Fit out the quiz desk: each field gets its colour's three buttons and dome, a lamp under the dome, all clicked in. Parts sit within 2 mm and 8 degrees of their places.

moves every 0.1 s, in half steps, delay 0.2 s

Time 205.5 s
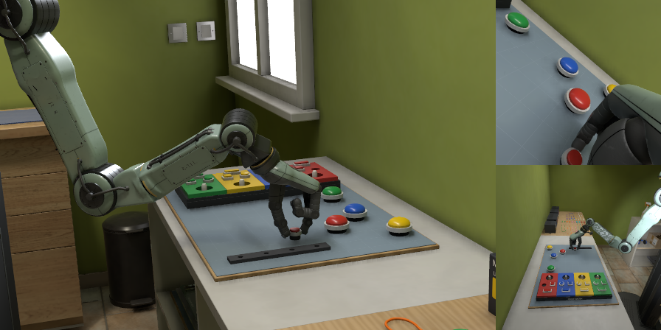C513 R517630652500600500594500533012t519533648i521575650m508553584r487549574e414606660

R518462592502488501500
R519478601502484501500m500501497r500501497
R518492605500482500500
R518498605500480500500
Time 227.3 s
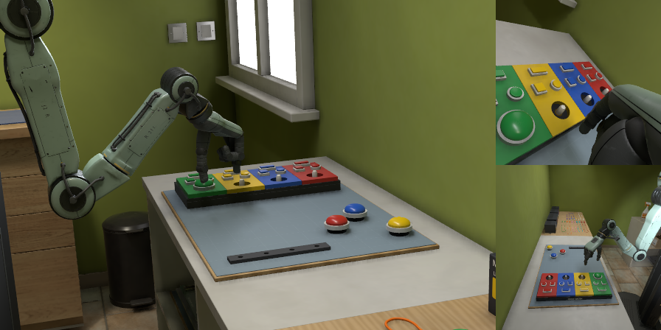C513 R478614715500600501574500567058t519504649i519609650m508553589r487548579e393612674

R590500446499516498500
R592500447499516498500
R592500447499516498500
R592500447498516499500
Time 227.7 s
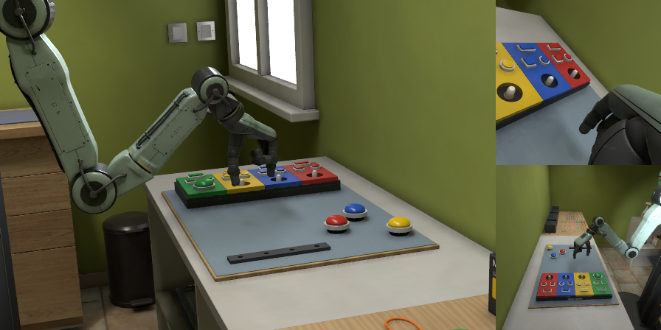C513 R498614703500600500581500559058t519504649i519609650m508553589r487548579e407609673

R592500447500516500500
R592500447501518498500
R592500445499518498500
R590500446499516498500
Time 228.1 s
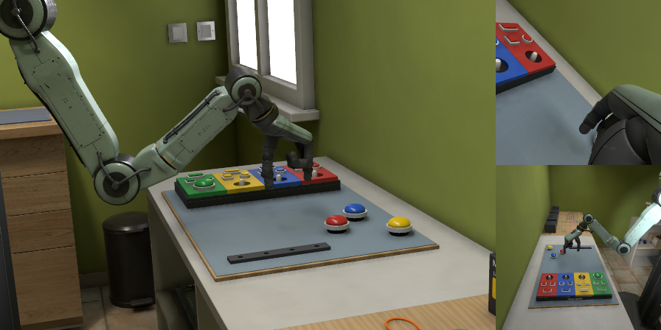C513 R518614691499600501587501549058t519504649i519609650m508553589r487548579e421604671

R592500447499516498500
R592500447499516498500
R592500447499516498500
R591500449499514498500
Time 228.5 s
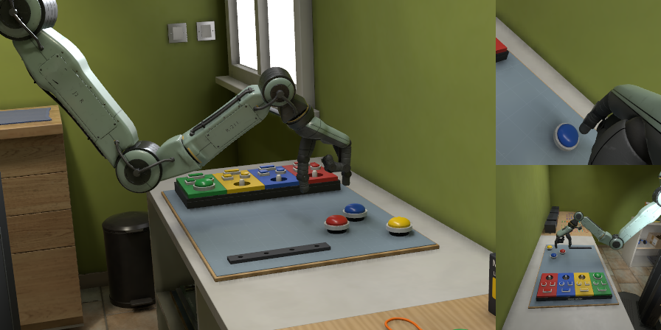C513 R538614678499600501593501538058t519504649i519609650m508553589r487548579e435597667

R591500449499512498500
R586504451499510496500
R579510454499510496500
R569524461
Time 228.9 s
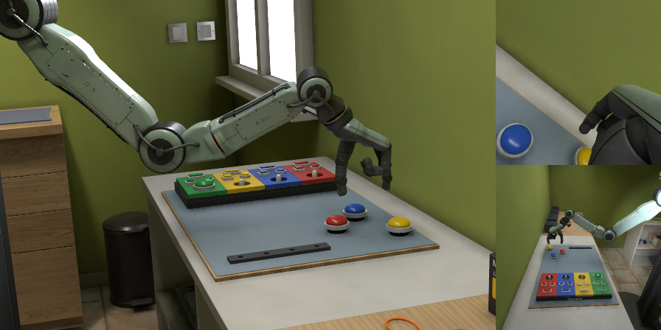C513 R558614666498600500596501529058t519504649i519609650m508553589r487548579e449585662

R556538470
R536540483
R516532494
R504520501
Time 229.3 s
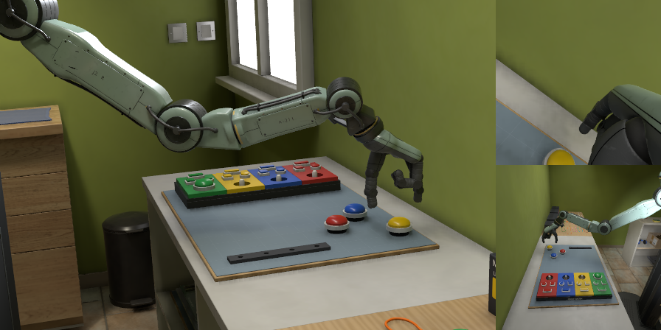C513 R572620658499600501597501526058t519504649i519609650m508553589r487548579e460573658

hold
hold
hold
hold
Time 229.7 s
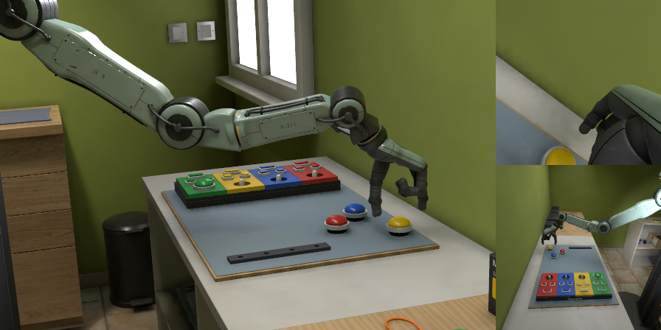C513 R573623657500600500597500525058t519504649i519609650m508553589r487548579e461572658

hold
R499510502t500503500i500498500
R499518502t500506500i500495500
R499526502i500495500
R502528501t501505500i500495500
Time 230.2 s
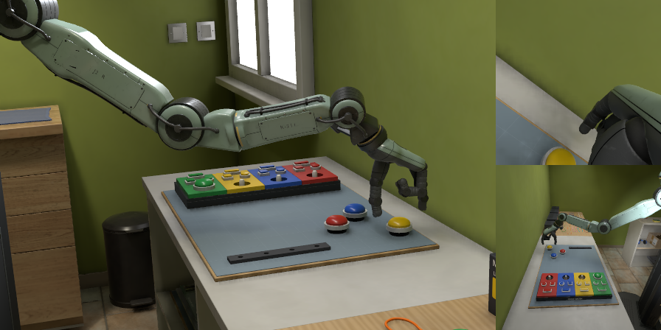C513 R573624658500600500597500525057t519504649i519609650m508553589r487548579e460572658

R500528500500502500500t500505500i500495500
R500522500i500495500
R499518502t500504500i500495500
R500512500t500504500i500495500
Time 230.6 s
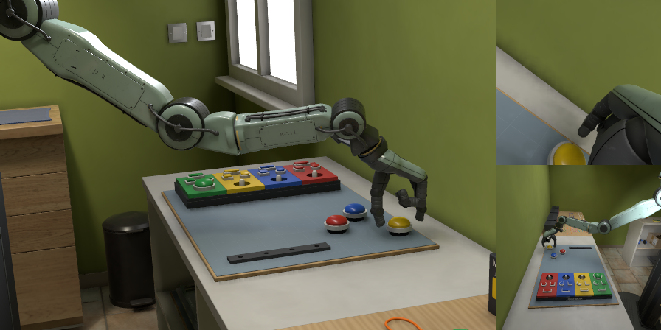C513 R574630658500600500597500525047t519511649i520602650m508553589r487548579e460572658

Rt500504500i500495500
Rt500504500i500495500
Rt500504500i500495500
Rt500504500i500495500
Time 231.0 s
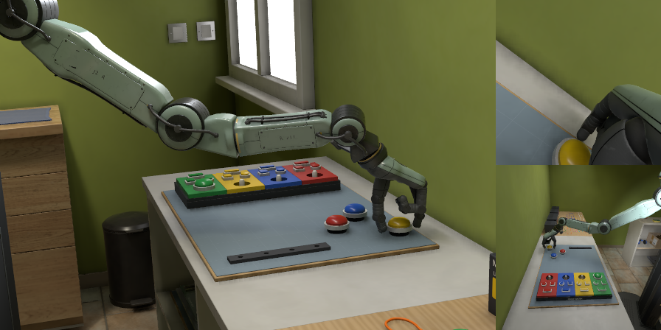C513 R574633658500600500597500525039t519516649i520595650m508553589r487548579e460573658

Rt500504500i500495500
Rt500504500i500495500
Rt501500500i500499500
Rt501509499i501490498m500500499r500500499
